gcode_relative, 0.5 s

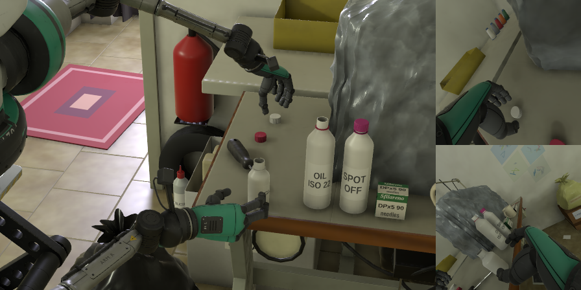R 506 186 75, 18 97 -19, 98 -18 2, 56, tips 15 11 124, 23 82 125, 6 83 125, -10 40 66, -21 39 60. L 499 636 46, 1 1 -100, -64 -77 -1, 46, tips 15 -16 124, 21 -77 126, 4 -78 125, -12 -78 122, -27 -80 109. Camera 723 -959 872, -20 84 -50, 98 22 -1

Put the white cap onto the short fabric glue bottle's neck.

T1 G91 G1 X0.0 Y0.0 Z0.0 A0.0 B0.0 C0.0 S56.1
T2 G91 G1 X2.3 Y-2.2 Z-11.0 A0.0 B0.0 C0.0 S45.9
